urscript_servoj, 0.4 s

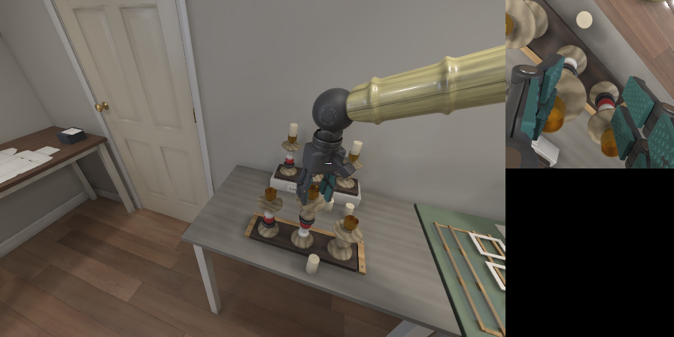R joints 141 30 53 120 -54 -65 45, 579 -46 320, 2 1 -100, -40 92 0, 56. Torso joints 610. Base. Camera 135 19 696, 79 19 -58, 23 -97 0
servoj([2.4567, 0.5149, 0.9259, 2.1007, -0.9473, -1.1402, 0.7831])
rq_move(127)
set_torso([0.610])
set_base([0.000, 0.000, 0.0000])

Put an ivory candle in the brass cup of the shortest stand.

servoj([2.3853, 0.5387, 0.7988, 2.2324, -1.1237, -0.9839, 0.8784])
